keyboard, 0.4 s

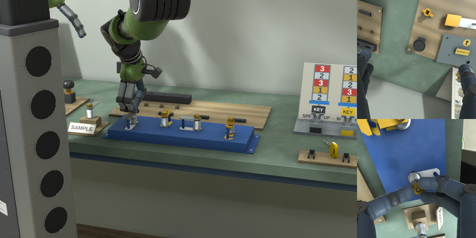R -130 497 1376, -3 100 -8, -37 -9 -92, 6, tips 0 -12 129, 12 10 130, -12 12 131. L -368 337 1613, 14 99 -2, -98 15 10, 126, tips 0 75 145, 12 -74 147, -12 -74 147. Base. Camera 552, -1 35 94, 100 1 0

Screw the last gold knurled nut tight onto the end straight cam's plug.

R> d1 e47 x6
